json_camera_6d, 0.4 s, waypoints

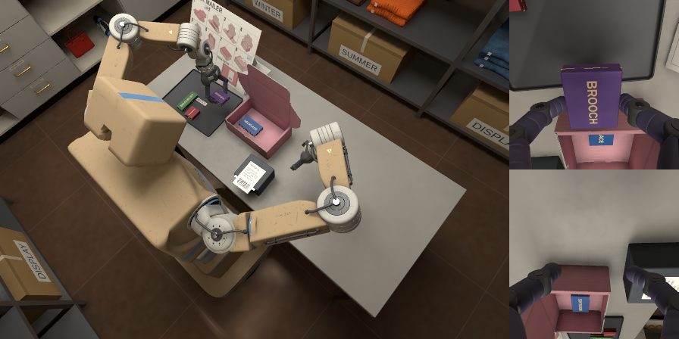R 171 -40 1073, -17 17 97, -68 69 -24, 64, tips 0 -41 146, 0 40 147. L -149 -318 1271, 24 52 82, 67 -70 25, 45, tips 0 30 146, 0 -32 146. Base. Camera 1125, -9 -40 -91
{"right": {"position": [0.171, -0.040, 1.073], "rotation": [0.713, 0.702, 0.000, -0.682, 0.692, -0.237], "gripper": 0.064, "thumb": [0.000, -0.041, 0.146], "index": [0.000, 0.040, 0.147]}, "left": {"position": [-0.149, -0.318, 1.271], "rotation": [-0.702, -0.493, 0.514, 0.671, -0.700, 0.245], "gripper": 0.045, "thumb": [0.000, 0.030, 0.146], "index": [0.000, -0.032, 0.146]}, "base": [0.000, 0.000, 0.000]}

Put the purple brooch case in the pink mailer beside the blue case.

{"right": {"position": [0.172, -0.039, 1.073], "rotation": [0.712, 0.702, 0.001, -0.682, 0.692, -0.237], "gripper": 0.064, "thumb": [0.000, -0.040, 0.146], "index": [0.000, 0.040, 0.147]}, "left": {"position": [-0.025, -0.223, 1.217], "rotation": [-0.693, -0.500, 0.520, 0.680, -0.692, 0.241], "gripper": 0.031, "thumb": [0.000, 0.014, 0.142], "index": [0.000, -0.008, 0.140]}, "base": [0.000, 0.000, 0.000]}
